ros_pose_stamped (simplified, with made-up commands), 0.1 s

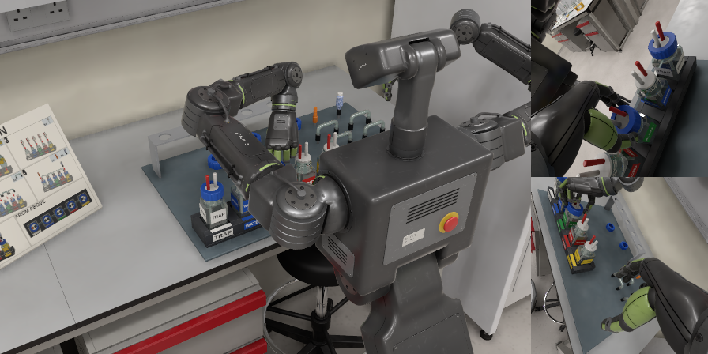R 343 -292 267, 0 0 -100, 74 67 0, 77, tips 15 1 125, 24 93 125, 6 93 126, -10 40 65, -21 39 59. L 396 60 149, -1 1 -100, 81 -59 -1, 49, tips 24 -13 125, 23 -78 126, 6 -76 125, -10 -43 56, -22 -41 51. Base. Camera -669 663 1038, 70 -38 -60, -49 -87 -2
right_pose: {position: {x: 0.3426, y: -0.2915, z: 0.2674}, orientation: {x: 0.405, y: 0.914, z: 0.002, w: 0.002}}
right_gripper: {position: 0.0770}
right_thumb: {thumb_x: 0.0152, thumb_y: 0.0007, thumb_z: 0.1249}
right_index: {index_x: 0.0240, index_y: 0.0927, index_z: 0.1253}
right_middle: {middle_x: 0.0062, middle_y: 0.0927, middle_z: 0.1256}
right_ring: {ring_x: -0.0102, ring_y: 0.0404, ring_z: 0.0655}
right_little: {little_x: -0.0215, little_y: 0.0393, little_z: 0.0592}
left_pose: {position: {x: 0.3956, y: 0.0604, z: 0.1488}, orientation: {x: -0.891, y: -0.455, z: 0.002, w: 0.004}}
left_gripper: {position: 0.0492}
left_thumb: {thumb_x: 0.0236, thumb_y: -0.0131, thumb_z: 0.1245}
left_index: {index_x: 0.0228, index_y: -0.0780, index_z: 0.1255}
left_middle: {middle_x: 0.0055, middle_y: -0.0764, middle_z: 0.1254}
left_ring: {ring_x: -0.0102, ring_y: -0.0428, ring_z: 0.0562}
left_little: {little_x: -0.0219, little_y: -0.0414, little_z: 0.0510}
base: {forward: 0.0000, left: 0.0000, turn_left: 0.000}

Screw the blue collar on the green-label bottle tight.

right_pose: {position: {x: 0.3950, y: -0.2779, z: 0.2419}, orientation: {x: 0.448, y: 0.894, z: -0.002, w: 0.002}}
right_gripper: {position: 0.0799}
right_thumb: {thumb_x: 0.0153, thumb_y: -0.0010, thumb_z: 0.1248}
right_index: {index_x: 0.0239, index_y: 0.0940, index_z: 0.1252}
right_middle: {middle_x: 0.0062, middle_y: 0.0941, middle_z: 0.1255}
right_ring: {ring_x: -0.0103, ring_y: 0.0403, ring_z: 0.0654}
right_little: {little_x: -0.0216, little_y: 0.0398, little_z: 0.0587}
left_pose: {position: {x: 0.3956, y: 0.0635, z: 0.1848}, orientation: {x: -0.882, y: -0.470, z: 0.000, w: 0.008}}
left_gripper: {position: 0.0605}
left_thumb: {thumb_x: 0.0216, thumb_y: -0.0061, thumb_z: 0.1245}
left_index: {index_x: 0.0228, index_y: -0.0860, index_z: 0.1255}
left_middle: {middle_x: 0.0055, middle_y: -0.0844, middle_z: 0.1254}
left_ring: {ring_x: -0.0103, ring_y: -0.0418, ring_z: 0.0582}
left_little: {little_x: -0.0219, little_y: -0.0404, little_z: 0.0520}
base: {forward: 0.0001, left: 0.0000, turn_left: 0.000}
